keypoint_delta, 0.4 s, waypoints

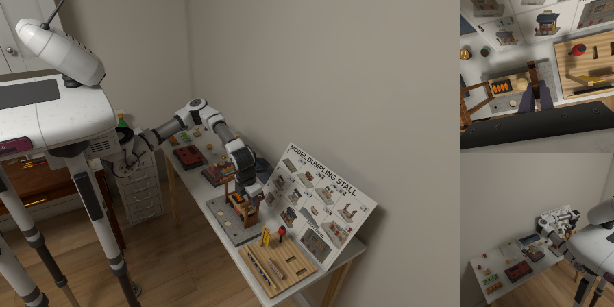R 94 712 727, 22 97 12, 50 -1 -87, 11. Base. Camera 862, 1 56 83, 100 -1 0

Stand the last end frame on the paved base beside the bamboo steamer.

R500501500490500518510500482
